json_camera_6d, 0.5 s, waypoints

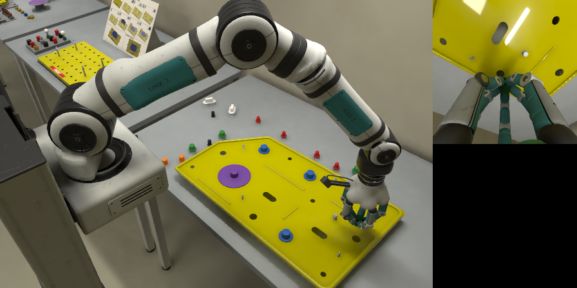R 371 194 1012, 5 76 64, 92 -28 26, 15, tips 0 -15 145, 15 -5 145, 9 13 145, -9 12 146, -14 -5 145. Base. Camera 885, -6 -77 -64
{"arm": {"position": [0.371, 0.194, 1.012], "rotation": [-0.377, -0.581, 0.721, 0.925, -0.280, 0.258], "gripper": 0.015, "thumb": [0.000, -0.015, 0.145], "index": [0.015, -0.005, 0.145], "middle": [0.009, 0.013, 0.145], "ring": [-0.009, 0.012, 0.146], "little": [-0.014, -0.005, 0.145]}, "base": [0.000, 0.000, 0.000]}

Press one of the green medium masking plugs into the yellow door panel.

{"arm": {"position": [0.373, 0.203, 1.001], "rotation": [-0.374, -0.580, 0.724, 0.926, -0.277, 0.257], "gripper": 0.000, "thumb": [0.000, -0.001, 0.137], "index": [-0.004, 0.001, 0.132], "middle": [-0.004, -0.003, 0.132], "ring": [0.004, -0.006, 0.131], "little": [0.004, 0.001, 0.133]}, "base": [0.000, 0.000, 0.000]}
